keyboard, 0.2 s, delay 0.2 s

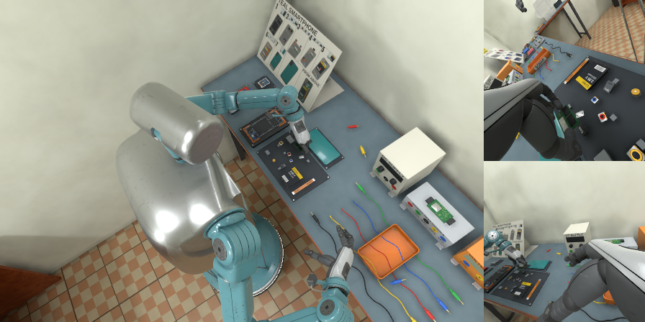R 67 998 215, -43 57 70, 85 0 53, 96, tips 15 -12 123, 21 106 124, 4 106 125. L 28 1177 631, 0 100 0, -46 0 89, 24, tips 17 -20 106, 16 -74 108, 6 -44 64. Base. Camera 1224, -16 88 44, 98 17 0

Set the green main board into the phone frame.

L> a25 f5 w36 q1 x15
